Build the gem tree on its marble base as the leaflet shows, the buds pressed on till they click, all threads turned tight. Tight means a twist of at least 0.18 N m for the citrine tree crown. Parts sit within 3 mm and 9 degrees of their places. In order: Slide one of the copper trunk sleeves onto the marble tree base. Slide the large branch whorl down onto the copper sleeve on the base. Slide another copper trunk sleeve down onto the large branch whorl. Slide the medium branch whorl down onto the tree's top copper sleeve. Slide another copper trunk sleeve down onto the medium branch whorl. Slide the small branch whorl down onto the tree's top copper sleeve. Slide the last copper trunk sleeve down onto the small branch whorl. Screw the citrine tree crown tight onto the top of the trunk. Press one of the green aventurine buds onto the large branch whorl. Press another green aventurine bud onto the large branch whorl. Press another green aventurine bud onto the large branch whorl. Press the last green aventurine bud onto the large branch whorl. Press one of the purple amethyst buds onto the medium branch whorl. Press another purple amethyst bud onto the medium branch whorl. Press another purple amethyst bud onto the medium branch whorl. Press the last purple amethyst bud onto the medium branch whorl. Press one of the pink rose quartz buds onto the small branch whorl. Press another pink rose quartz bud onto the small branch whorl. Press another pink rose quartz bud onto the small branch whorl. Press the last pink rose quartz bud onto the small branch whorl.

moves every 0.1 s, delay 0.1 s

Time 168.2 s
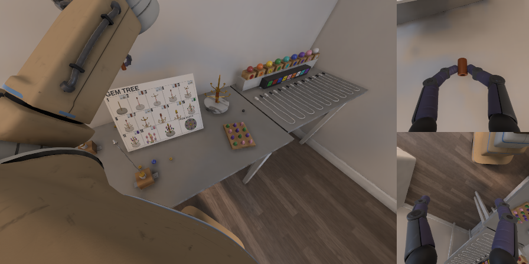C551 R621569245500600500415500553126t500426646i500574647e612486191 L413564401481577561404500471014t500515646i500484646e468503325 E532550

hold
hold
hold
L498499498
hold
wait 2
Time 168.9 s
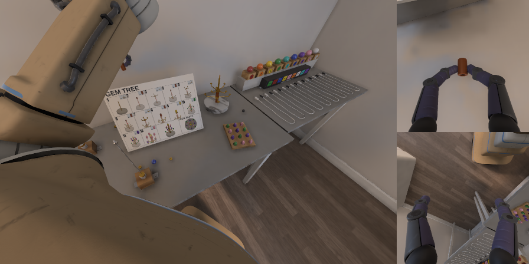C551 R621569245500600500415500553126t500426646i500574647e612486191 L413564401481577562404500471014t500515646i500484646e468503325 E532550

B502498498
B508493493
B517485486
B525477479
B531471473
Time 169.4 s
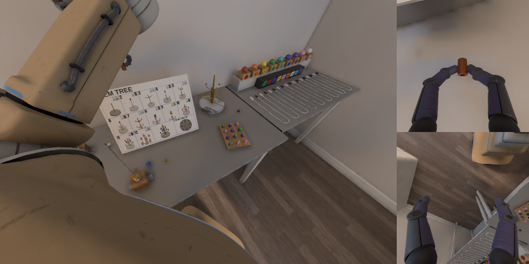C551 R622570245500600500415500553126t500426646i500574647e611487192 L414565402482577561404500471014t500515646i500484646e466503324 E532550

B536466468
B539464466
B538464467
B537465468
B534469471
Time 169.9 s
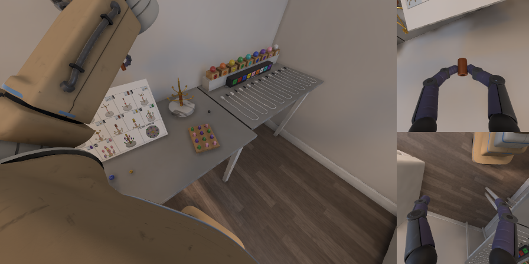C551 R621569245500600500415500553126t500426646i500574647e610486191 L413564401481577562404500471014t500515646i500484646e463503323 E532550

B529474475
B520481482
B512488489
hold
hold
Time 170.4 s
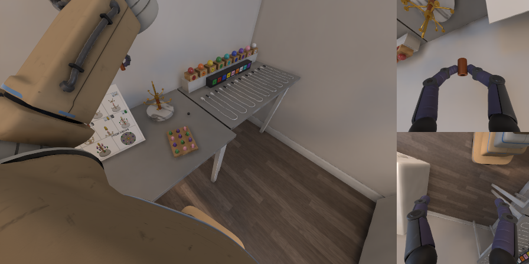C551 R620570244500600500415500553126t500426646i500574647e611486190 L412564401481576562404500471014t500515646i500484646e466503325 E532550

hold
hold
hold
hold
hold
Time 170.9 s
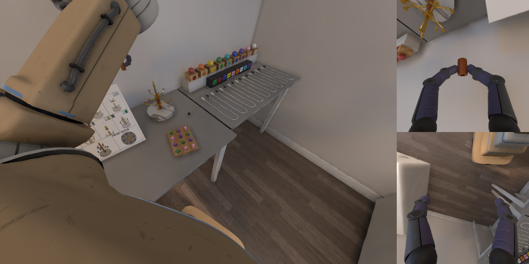C551 R621570245500600500415500553126t500426646i500574647e612486191 L413564401481577561404500471014t500515646i500484646e467503325 E532550

hold
hold
hold
L504501501500501500500
L510505503
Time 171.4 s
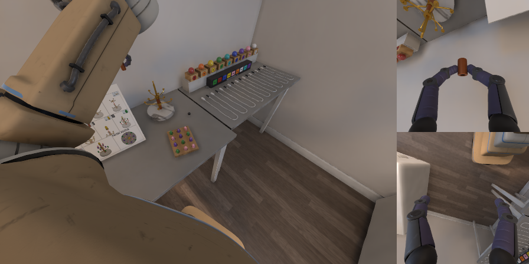C551 R621569245500600500415500553126t500426646i500574647e612486191 L414565402482577562404500472014t500515646i500484646e468503325 E532550

L519510507500502500500
L527514511500503500500
L534519513
L538522514501501500500
L535520513501501500500
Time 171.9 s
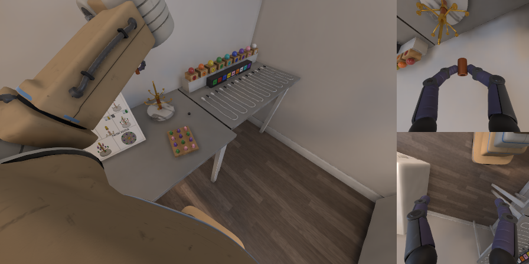C551 R621569245500600500415500553126t500426646i500574647e612486191 L429574408483577562403500475014t500515646i500484646e476511324 E532550

L531517511
L522511507
L513506504
L506502501
hold
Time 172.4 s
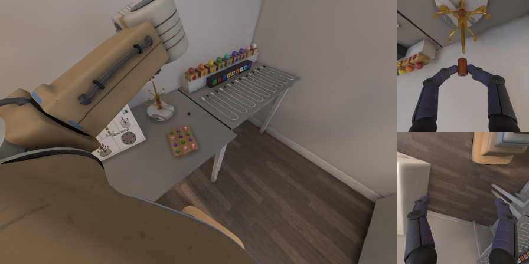C551 R621569245500600500415500553126t500426646i500574647e612486190 L440580412484576562403500475014t500515646i500484646e480516323 E532550

L499499499
L499499499500501500500
hold
hold
L496500497
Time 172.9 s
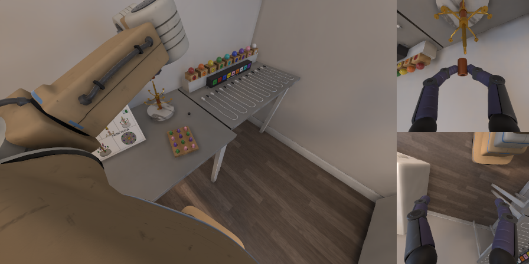C551 R621569245500600500415500553126t500426646i500574647e612486190 L440581412484576563403500476014t500515646i500484646e480516323 E532550

L494502495
L495503495
L498504497
L500506499
L500509499
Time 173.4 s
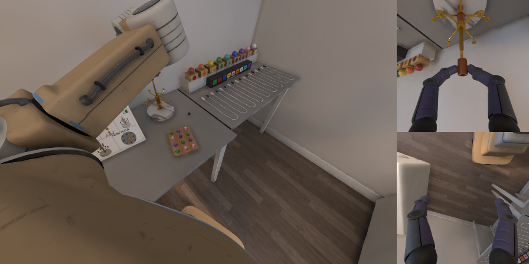C551 R621569245500600500415500553126t500426646i500574647e612486191 L439583411484576563403500476014t500515646i500484646e481518324 E532550

L499513499
L499517499
L499525499
L499533499
L499537499
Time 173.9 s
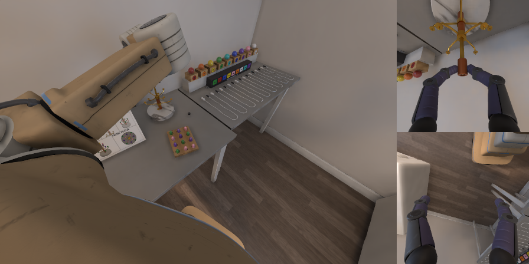C551 R621569245500600500415500553126t500426646i500574647e612486190 L438598411484577562403500476014t500515646i500484646e481525325 E532550

L499535499
L500523499
L500510499
L500503498
hold
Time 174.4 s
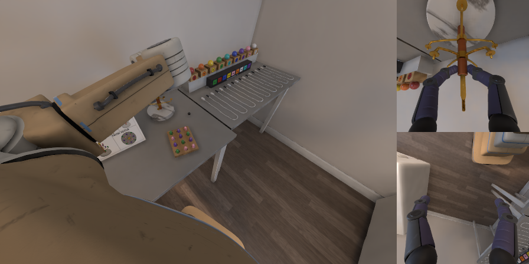C551 R621569245500600500415500553126t500426646i500574647e612486190 L439607411484576563403500476014t500515646i500484646e481533326 E532550

hold
Lt500496499i500506498
Lt500499500i500501500
L499499499t500502500i500498500
Lt500504500i500496500
Lt500509500i500492500
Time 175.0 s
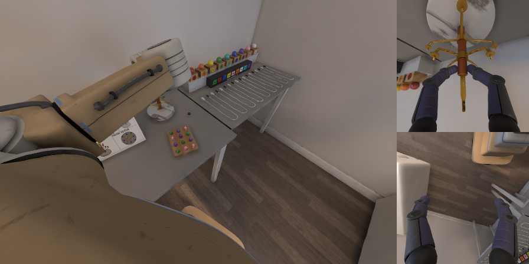C551 R621570245500600500415500553126t500426646i500574647e612486191 L439607411484576563403500476017t500517646i500482647e481533326 E532550

Lt500508500
hold
Li500498500
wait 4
L500499500
hold
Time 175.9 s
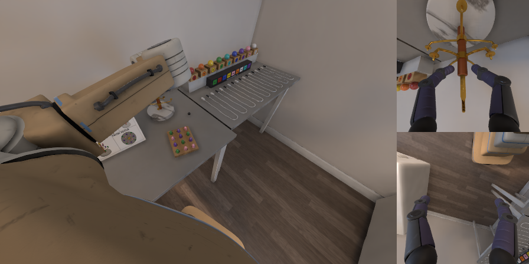C551 R621569245500600500415500553126t500426646i500574647e612486190 L439607411484576563403500476033t500525646i500475647e481533326 E532550

hold
hold
L499494499t500501500i500499500
L499490498
L501484495
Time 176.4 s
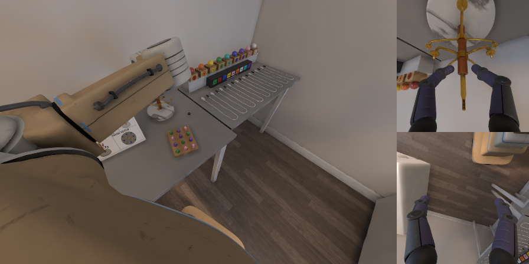C551 R621569245500600500415500553126t500426646i500574647e612486190 L439605411484576563403500476034t500526646i500475647e481531326 E532550

L501479490
L499477481499499499500
L497478473498499499500
L491483464496498499500
L485488457494497498500
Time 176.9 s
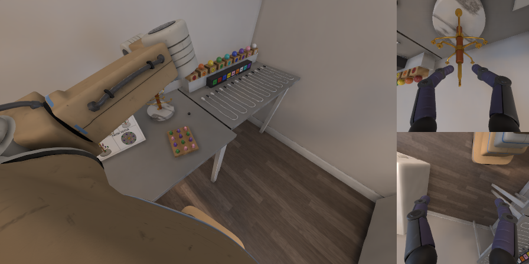C551 R621570245500600500415500553126t500426646i500574647e612486191 L437595400484578560403500474035t500526646i500474647e486523321 E532550

L479492452493496498500
L474496449492495498500
L471499449492492497500
L469502451493487497500
L466505454494482498500
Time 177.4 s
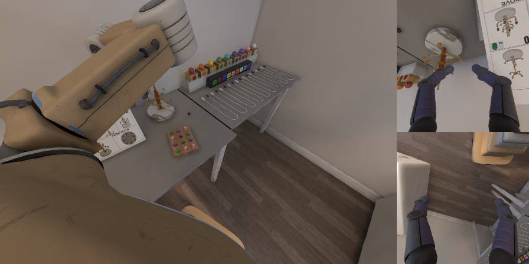C551 R621569245500600500415500553126t500426646i500574647e612486191 L424594373481585548408501462035t500526646i500474647e484515320 E532550

L463508455494477498500e490497506
L462509457495475497500
L461510457496473497500
L461510459497473498500
L461511459497473498500
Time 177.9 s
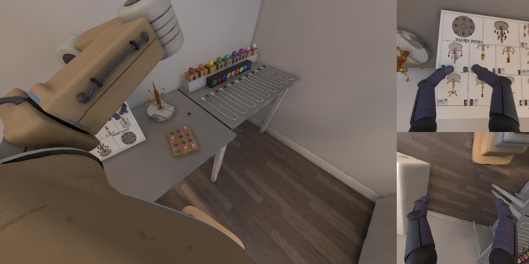C551 R621569245500600500415500553126t500426646i500574647e612486191 L404599350467590529435501424035t500526646i500474647e476515326 E532550

L461511458497473497500
L460510458498474497500
L460510458499475497500
L460510458499476498500
L460509459499480500500e453507510
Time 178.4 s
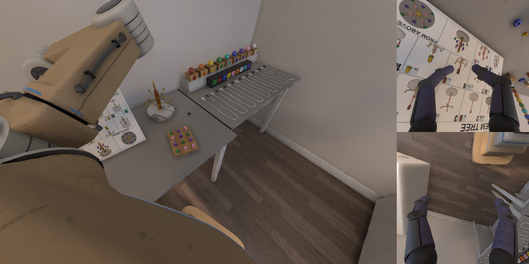C551 R621569245500600500415500553126t500426646i500574647e612486191 L380606325462592507481500402035t500526646i500474647e455519335 E532550

L460508460500484501500
L460507460500487502500
L459507459500489503500
L459507459500489504500
L459507459499489504500
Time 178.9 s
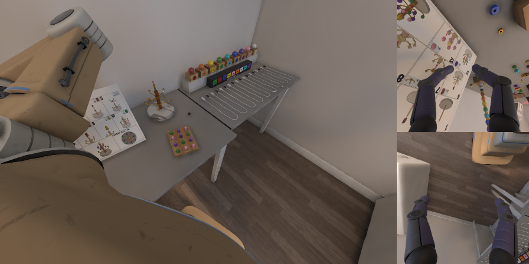C551 R621569245500600500415500553126t500426646i500574647e612486191 L360611305458591499503500400035t500526646i500474647e426524336 E532550

L460507460499490504500
L460507460500490504500
L460507460500490504500
L459507459499490504500
L459507459499489504500
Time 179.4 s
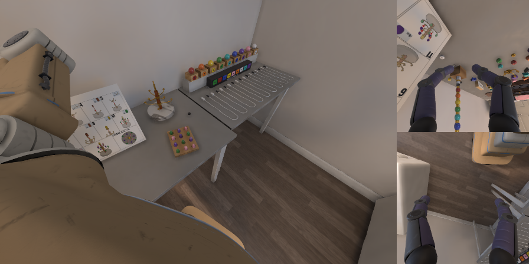C551 R621569245500600500415500553126t500426646i500574647e613486191 L335616281454588488524500403035t500526646i500474647e402532328 E532550

L461507460499490504500
L463507457499491504500
L466508456499491504500
L470509452499492504500
L475510450498494505500
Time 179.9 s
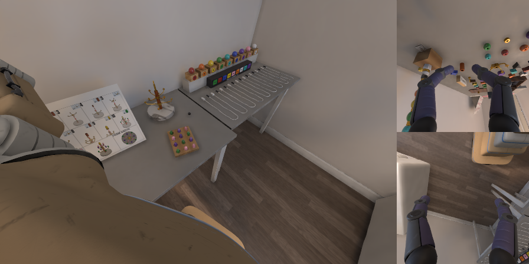C551 R621569245500600500415500553126t500426646i500574647e613486191 L316621257451584478540500408035t500526646i500474647e384537312 E532550

L479510449498495505500
L479511447498496505500
L480511447498496505500
L481511449498496504500
L483510453498496504500
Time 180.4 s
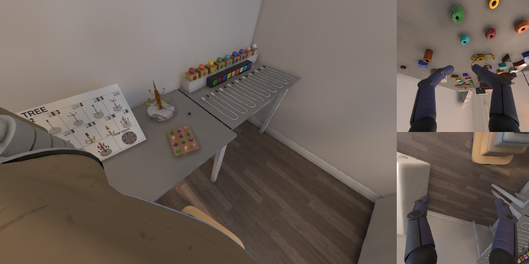C551 R621569245500600500415500553126t500426646i500574647e613486192 L306627231447580472547500412035t500526646i500474647e372542290 E532550

L486508459498497504500
L490505471498498503500
L494503483
L498501492500499501500
hold
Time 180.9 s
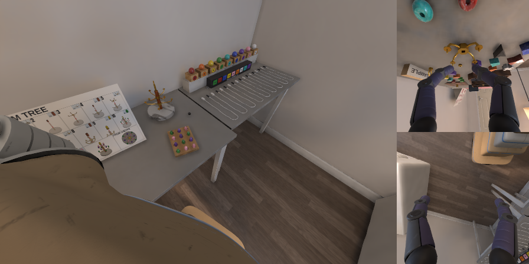C551 R621569245500600500415500553126t500426646i500574647e613486192 L301630217445577468550500414035t500526646i500474647e369546277 E532550

hold
hold
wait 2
L501499500
hold
hold
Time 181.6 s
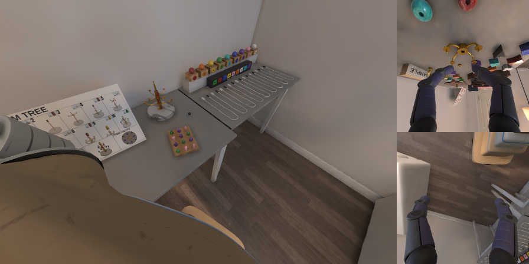C551 R621569245500600500415500553126t500426646i500574647e613486192 L301630218445577468550500414035t500526646i500474647e369546277 E532550

hold
L501502499
L501507499
L501513498
L501517498
L501517498500501500500
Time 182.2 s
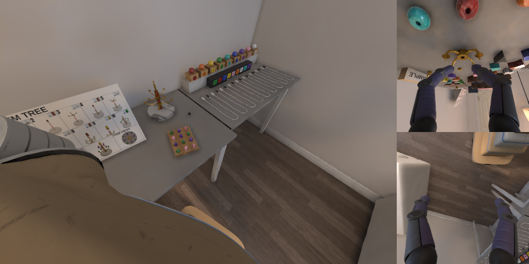C551 R621569245500600500415500553126t500426646i500574647e613486192 L301637217445577468550500414035t500526646i500474647e369549275 E532550

L500516499
L500511499
L501506500
L501503500
hold
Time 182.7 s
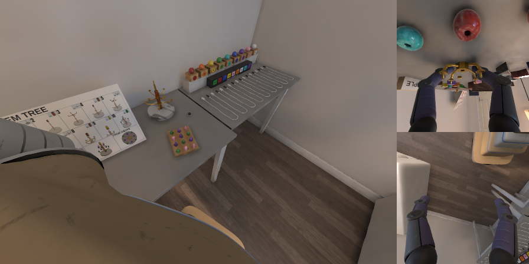C551 R621569245500600500415500553126t500426646i500574647e613486192 L301641217444577468550500413035t500526646i500474647e370552272 E532550

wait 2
Lt500495500i500505500
hold
Lt500495500
Lt500495500i500505500
Lt500495500i500505500
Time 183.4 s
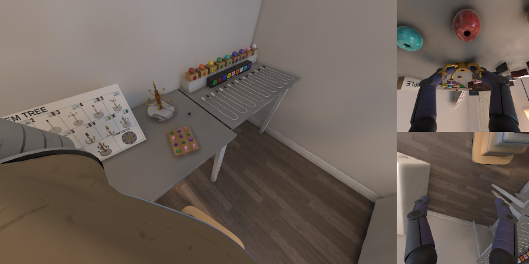C551 R621569245500600500415500553126t500426646i500574647e613486192 L301641217444577468550500413027t500522646i500478647e370552272 E532550

Lt500494500i500505500
Lt500494500i500506500
Lt500495498i500506498
Lt500489495i500517493
Lt500482491i500527487
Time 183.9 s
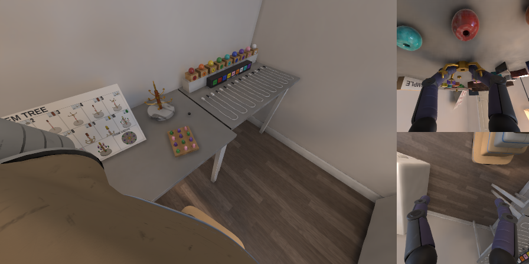C551 R621569245500600500415500553126t500426646i500574647e613486192 L301641217444577468550500413020t500518647i500482647e370552272 E532550

Lt500480491i500528486
hold
hold
L501496500
L501491501
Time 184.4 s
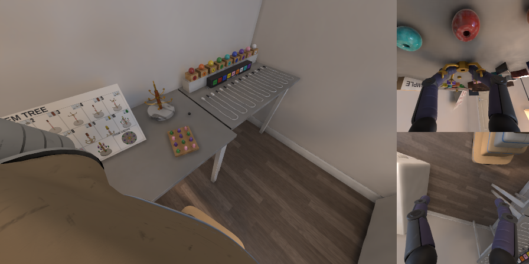C551 R621569245500600500415500553126t500426646i500574647e613486192 L301641217444577468550500413018t500517646i500483646e370552272 E532550

L502482503t500483493i500524489
L504475508t500489496i500516494
L508469517500499500500t500491497i500513495
L512466527500498500500t500490497i500514495
L516466535500498500500t500488495i500517493
